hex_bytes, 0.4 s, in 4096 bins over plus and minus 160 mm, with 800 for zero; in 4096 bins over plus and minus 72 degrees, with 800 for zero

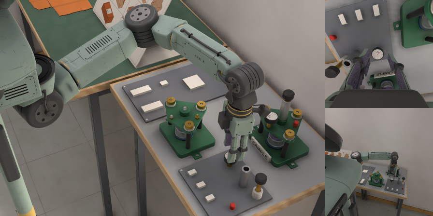R 197 937 820, -1 100 0, -25 0 97, 47. Base. Camera 1005, 1 69 72, 100 -1 0

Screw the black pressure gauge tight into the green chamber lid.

7FC7F48357FE8007DB9B6800800800
